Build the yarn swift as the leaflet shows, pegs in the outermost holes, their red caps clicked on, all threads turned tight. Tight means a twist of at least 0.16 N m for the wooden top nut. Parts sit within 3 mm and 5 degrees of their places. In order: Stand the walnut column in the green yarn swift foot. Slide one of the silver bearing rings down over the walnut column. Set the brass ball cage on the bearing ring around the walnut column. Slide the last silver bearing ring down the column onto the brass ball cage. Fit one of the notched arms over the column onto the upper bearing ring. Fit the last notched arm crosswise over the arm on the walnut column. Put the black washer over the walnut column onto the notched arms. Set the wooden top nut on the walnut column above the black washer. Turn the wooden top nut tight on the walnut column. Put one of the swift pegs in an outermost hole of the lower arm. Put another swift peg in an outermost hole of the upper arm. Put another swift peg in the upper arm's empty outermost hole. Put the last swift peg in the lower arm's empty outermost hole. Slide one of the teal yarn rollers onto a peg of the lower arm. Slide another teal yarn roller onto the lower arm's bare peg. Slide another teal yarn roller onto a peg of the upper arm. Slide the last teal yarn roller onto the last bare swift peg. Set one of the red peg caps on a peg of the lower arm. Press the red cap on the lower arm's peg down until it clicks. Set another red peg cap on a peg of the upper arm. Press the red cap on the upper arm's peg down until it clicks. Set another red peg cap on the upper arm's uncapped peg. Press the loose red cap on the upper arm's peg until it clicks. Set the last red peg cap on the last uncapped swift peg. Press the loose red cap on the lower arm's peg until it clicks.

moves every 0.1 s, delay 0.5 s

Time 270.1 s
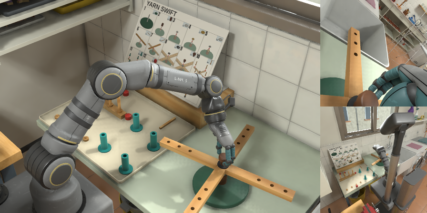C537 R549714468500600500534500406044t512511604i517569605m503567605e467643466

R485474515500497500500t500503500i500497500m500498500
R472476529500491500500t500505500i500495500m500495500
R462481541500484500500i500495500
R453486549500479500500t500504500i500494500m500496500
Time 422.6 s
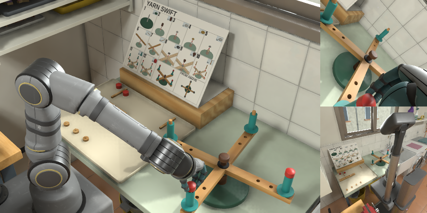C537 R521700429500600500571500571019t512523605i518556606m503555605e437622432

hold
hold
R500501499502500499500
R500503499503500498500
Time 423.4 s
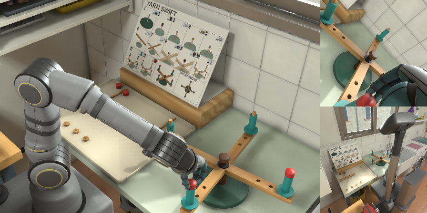C537 R522698429498600498571503571019t512523605i518556606m503555605e437622432

R500501500t500499500m500502500
Rt500499500i500502500m500503500
Rt500498500i500503500m500503500
Rt500495499i500506499m500506500
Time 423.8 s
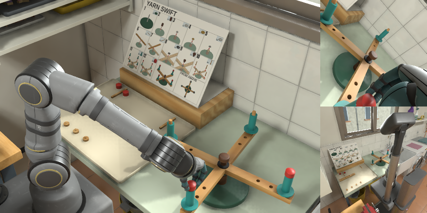C537 R521700429500600500571500571020t512522605i518556606m503555605e438622432

Rt500494499
Rm500504500
Rt501498500
hold
hold
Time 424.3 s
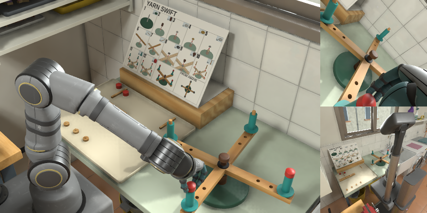C537 R521700429500600500571500571027t512520605i518560606m503559605e438622432

R501496500
R501491500
R501484500
R500481501
R500484501
hold
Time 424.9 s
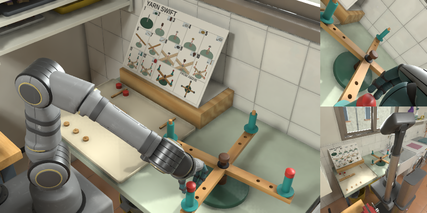C537 R521700429500600500571500571035t513515604i518563605m503563605e438622432

hold
hold
hold
R501493510
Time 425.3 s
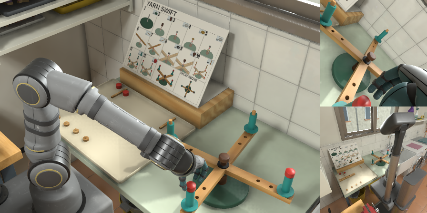C537 R521696429500600500571500571035t513515604i518563605m503563605e435622432

R500487521
R499480538500499500500
R497478552500498500500
R495478563500497500500
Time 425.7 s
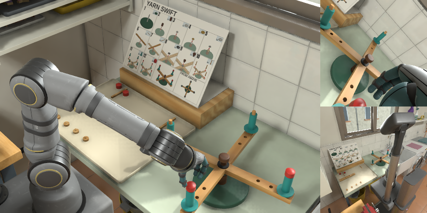C537 R521694429500600500571500571035t513515604i518563605m503563605e435622432

R493479570500496500500
R491481572501496500500
R488482573501496500500
R486484573501496500500
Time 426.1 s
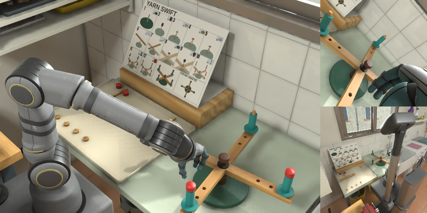C537 R521689437500600500570500571035t513515604i518563605m503563605e431622431

R484485572
R482487572500496500500
R480488572
R477488571501496500500
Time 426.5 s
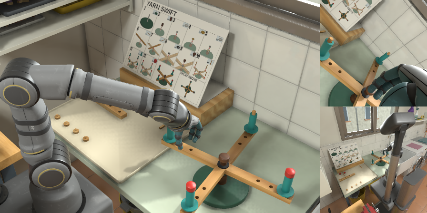C537 R518683459500600500567500574035t513515604i518563605m503563605e426622432

R475489571501496500500
R473490570501496500500
R471492569501496500500
R470495566
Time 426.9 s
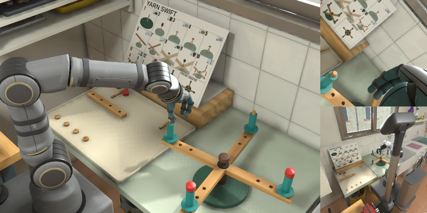C537 R513679481500600499565501576035t513515604i518563605m503563605e425622433

R470499561501497500500
R474502550
R479505538
R486505524
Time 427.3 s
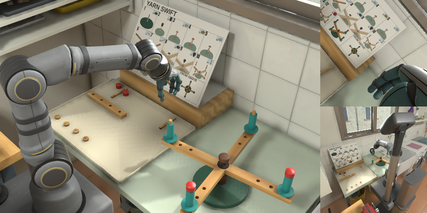C537 R504676502500600500562500579035t513515604i518563605m503563605e427622435

hold
hold
R500501501500499500500
hold
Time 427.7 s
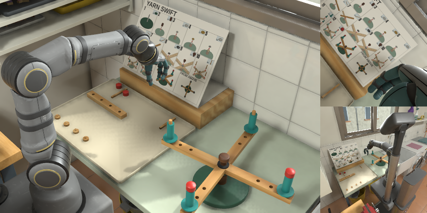C537 R496676519500600500560500580035t513515604i518563605m503563605e427622441

R501500500
hold
hold
hold
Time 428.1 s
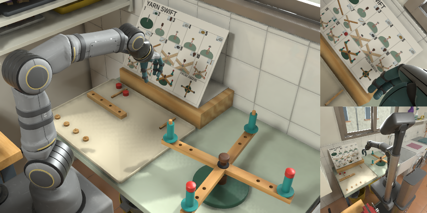C537 R494677522500600500560500580035t513515604i518563605m503563605e427622443

hold
hold
hold
R501500499
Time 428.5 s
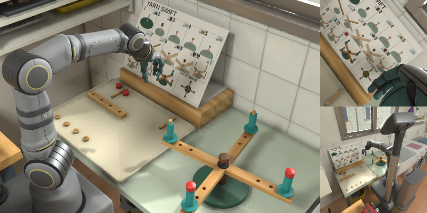C537 R494677522500600500559500581035t513515604i518563605m503563605e427622443

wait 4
R501499500
R500499501500498499500
R500498502500495498500
R499498504501492496500
R498497506501489495500e496501502
R497497508501486493500
R496495509501484490500
R496494511502481488500
R497492511503479485500e494500500
